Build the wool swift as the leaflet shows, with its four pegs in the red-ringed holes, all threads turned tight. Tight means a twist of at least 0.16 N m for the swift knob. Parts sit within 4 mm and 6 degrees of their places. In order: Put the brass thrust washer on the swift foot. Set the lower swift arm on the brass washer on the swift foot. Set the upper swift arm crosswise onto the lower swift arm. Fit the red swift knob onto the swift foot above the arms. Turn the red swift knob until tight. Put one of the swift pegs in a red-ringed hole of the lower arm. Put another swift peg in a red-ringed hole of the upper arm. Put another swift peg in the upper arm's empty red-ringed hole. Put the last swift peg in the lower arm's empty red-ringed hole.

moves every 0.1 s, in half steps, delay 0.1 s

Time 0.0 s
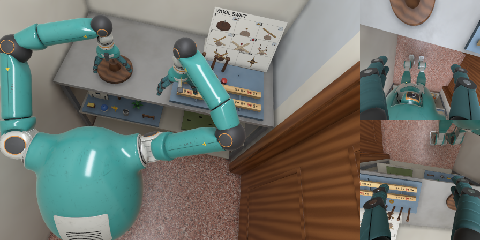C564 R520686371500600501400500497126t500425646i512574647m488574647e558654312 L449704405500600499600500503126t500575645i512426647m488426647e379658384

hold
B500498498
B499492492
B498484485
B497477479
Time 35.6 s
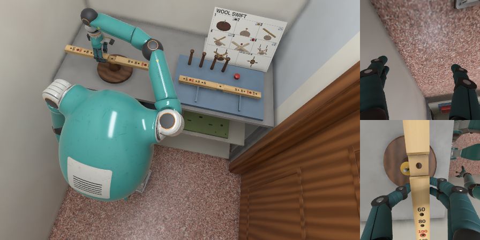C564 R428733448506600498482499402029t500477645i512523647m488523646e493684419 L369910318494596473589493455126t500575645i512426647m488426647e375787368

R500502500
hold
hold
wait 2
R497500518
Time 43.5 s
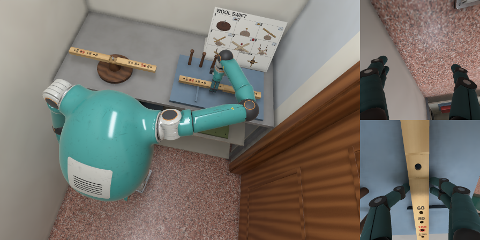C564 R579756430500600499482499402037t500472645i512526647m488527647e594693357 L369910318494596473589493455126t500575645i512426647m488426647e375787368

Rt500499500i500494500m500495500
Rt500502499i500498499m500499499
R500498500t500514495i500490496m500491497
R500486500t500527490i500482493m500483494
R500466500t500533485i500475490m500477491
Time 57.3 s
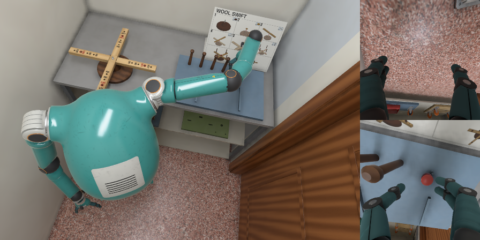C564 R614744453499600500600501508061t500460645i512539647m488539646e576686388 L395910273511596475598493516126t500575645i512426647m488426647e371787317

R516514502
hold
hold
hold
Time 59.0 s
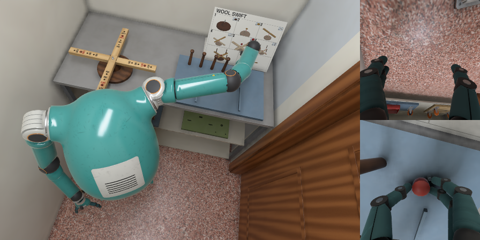C564 R618758451500600500600499509036t500475645i512531647m488524647e577689389 L395910273511596475598493516126t500575645i512426647m488426647e371787317

Rt500504499i500496499m500497499
R500498500t500513495i500487497m500489496
R500482500t500523490i500479495m500482493
R498464499t500526487i500476493m500477491
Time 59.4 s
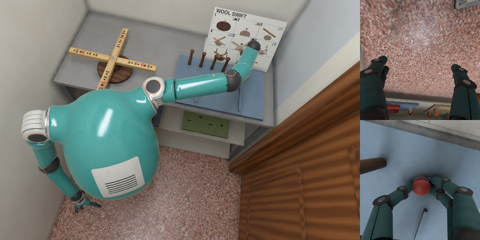C564 R618758451500600500600500509030t500479645i512530646m488522646e577689389 L395910273511596475598493516126t500575645i512426647m488426647e371787317

R500454500t500526487m500475490
R500456500t500521490i500486496m500480492e500498496
R500474500t500517493i500489497m500483494
hold
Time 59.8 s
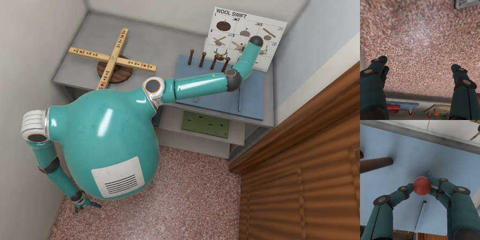C564 R617749451500600500600500509025t500481644i512525645m488522646e576687388 L395910273511596475598493516126t500575645i512426647m488426647e371787317

hold
hold
R500474500500492500500
R500444500500482500500
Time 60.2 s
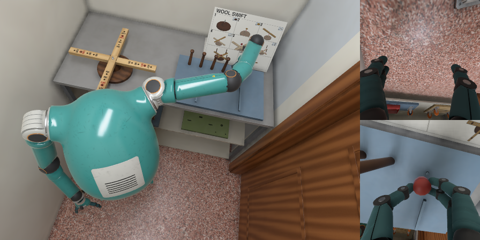C564 R617747451500600500600500510025t500481644i512525645m488522646e577687388 L395910273511596475598493516126t500575645i512426647m488426647e371787317

R491422501500472500500
R478412500500468500500t500519492i500487497m500481493
R457414500501466498500t500522490i500485496m500479492
R435424502500462500500t500525488i500482495m500476491e498490482
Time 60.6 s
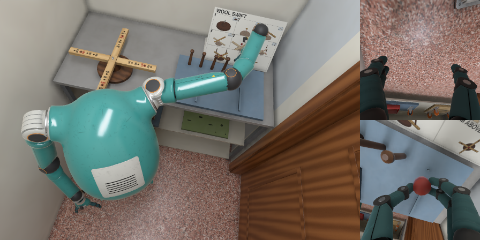C564 R614730451500600501595500530025t500481644i512525646m488522646e576684388 L395910273511596475598493516126t500575645i512426647m488426647e371787317

R414444505498462499500t500526487i500481494m500475490e501498481
R403466507498464499500e501500481
R395484504499464502500e501502481
R391496504499462502500e501504486
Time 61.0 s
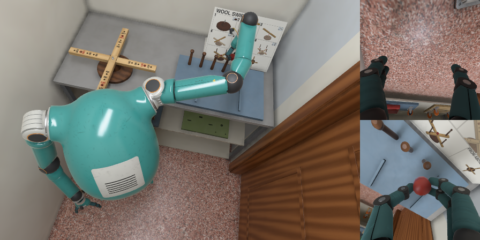C564 R595719452501600501583499556025t500481644i512525646m488521646e576682383 L395910273511596475598493516126t500575645i512426647m488426647e371786317

R393500505499462502500e501504492
R392502507499464502500e501504503
R390502506499464502500e501504509
R391502504499462502500e501504520
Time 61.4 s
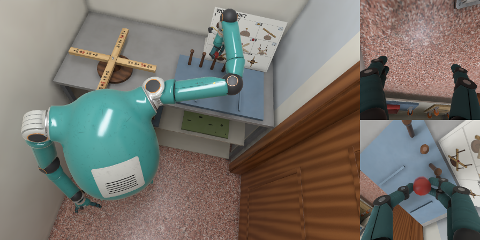C564 R571719453501600501564498577025t500481644i512525646m488521646e576683381 L395910273511596475598493516126t500575645i512426647m488426647e371787317

R393500505499462502500
R393500505499464502500
R393500505499464502500
R393500505499462502500
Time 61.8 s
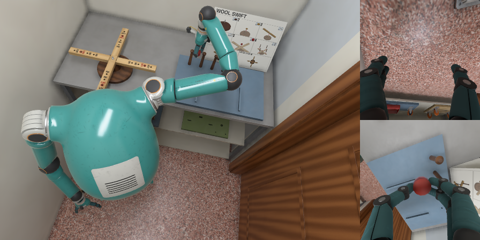C564 R548719455501600501540499592025t500481644i512525646m488521646e576683387 L395910273511596475598493516126t500575645i512426647m488426647e371787317

R393500505499462502500
R395502506499464502500t500523489i500484495m500477491
R395502506499464502500t500522490i500485496m500478491
R395500506499464502500t500517493i500489497m500482493
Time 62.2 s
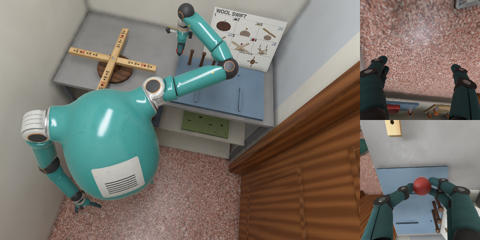C564 R521719456500600501509499600025t500481644i512525646m488521646e571681404 L395910273511596475598493516126t500575645i512426647m488426647e371787317

R395500506499464502500
R395502506500462500500
R395506504500462500500
R395508504499464502500e442496582
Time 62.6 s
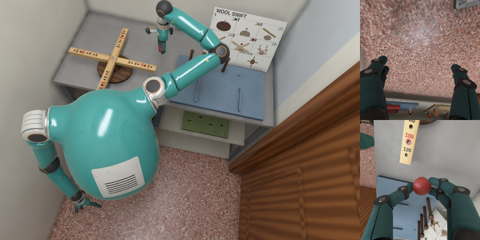C564 R500719457501600501484499599025t500481644i512525646m488521646e565681419 L395910273511596475598493516126t500575645i512426647m488426647e371787317

R395512506499464502500e435494578
R395514506502462501500
R396518506502462501500
R396522506499464502500
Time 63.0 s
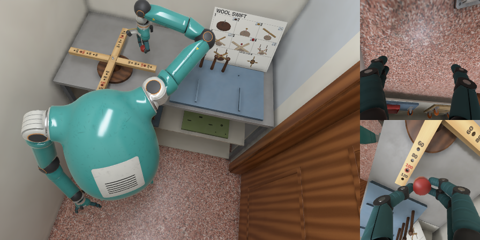C564 R477722458500600501457499590025t500481644i512525646m488521646e550680437 L395910273511596475598493516126t500575645i512426647m488426647e370787317

R396526506499464502500
R399528505501464503500e413510552
R408526504502466501500e417506540
R421522505502470501500t500520491i500487496m500479492e423508532
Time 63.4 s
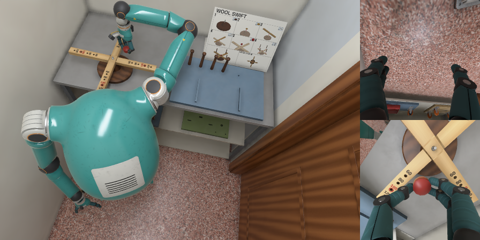C564 R454728460499600501434499575025t500481644i512525646m488521646e530682451 L395910273511596475598493516126t500575645i512426647m488426647e371787317

R440518504499478502500i500487497m500480492e446512522
R459512501499486502500t500517493i500489497m500482493e463508513
R480508501502492501500e483504506
R494506500e496498500
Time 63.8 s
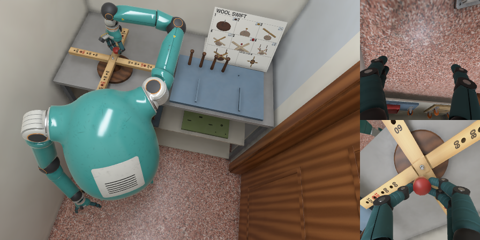C564 R443732460500600500424499564025t500481644i512525646m488521646e517684456 L395910273511596475598493516126t500575645i512426647m488426647e371787317

R500504500e503498499
Re502504501
hold
hold
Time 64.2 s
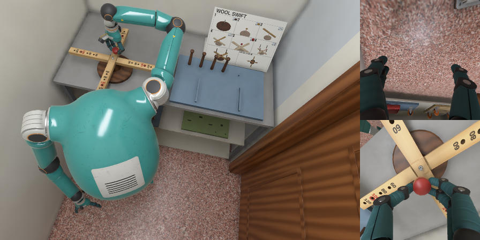C564 R442732460499600501423499564025t500481644i512525646m488521646e517684456 L395910273511596475598493516126t500575645i512426647m488426647e371787317

hold
R489502485497500501500
R477504471497500503500
R478506474
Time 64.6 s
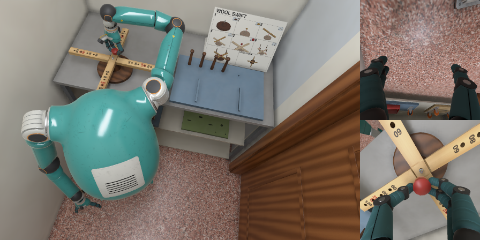C564 R440733457498600500423499564025t500481644i512525646m488521646e515685457 L395910273511596475598493516126t500575645i512426647m488426647e371787317

R485508483499500502500
R495510491
R499512497
R500512500
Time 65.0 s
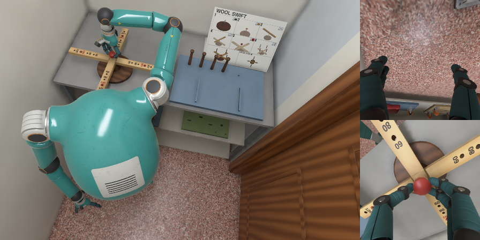C564 R438735455497600500423498564025t500481644i512525646m488521646e514685457 L395910273511596475598493516126t500575645i512426647m488426647e371787317

R500514500
R500514500
R500516500t500520491i500487496m500479491
R500508500t500519492i500487497m500480492
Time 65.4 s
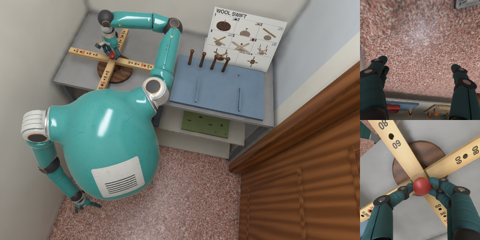C564 R438738455497600499423498564025t500481644i512525646m488521646e514687457 L395910273511596475598493516126t500575645i512426647m488426647e371787317

Rt500517493i500489498m500481493
R501502498t500520491i500488497m500479492
Rt500523489i500485496m500477490
R501502498498508499500t500526487i500482495m500475489
R501502496498542499500e499490497
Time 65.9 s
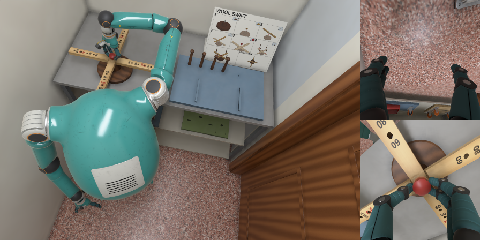C564 R438738455497600500423498564025t500481644i512525646m488521646e514687457 L395910273511596475598493516126t500575645i512426647m488426647e371787317

R500502496496580499500
R500502496496600499500
R498502495496604499500e497484497
R497502497496604499500
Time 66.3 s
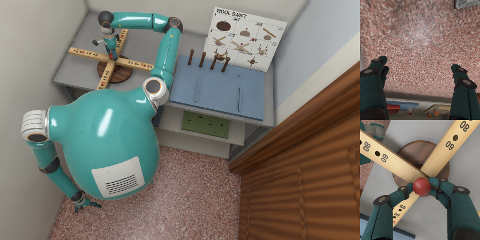C564 R438738455497600500463499593025t500481644i512525645m488521646e514685457 L395910273511596475598493516126t500575645i512426647m488426647e371787317

R497502497494602498500
R497502497494602498500
R496502499496604499500e497486497
R496500499496604499500
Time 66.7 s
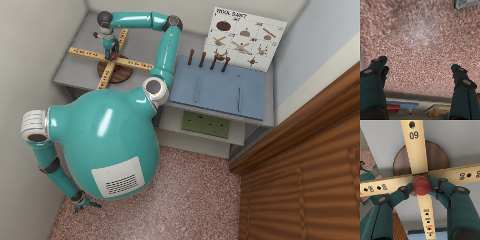C564 R437738454497600500538501592025t500481644i512524645m488521645e513683456 L395910273511596475598493516126t500575645i512426647m488426647e371786317

R497500501496604500500
R497502501496604500500e500486496
R497500501496602500500
R497500501496602500500
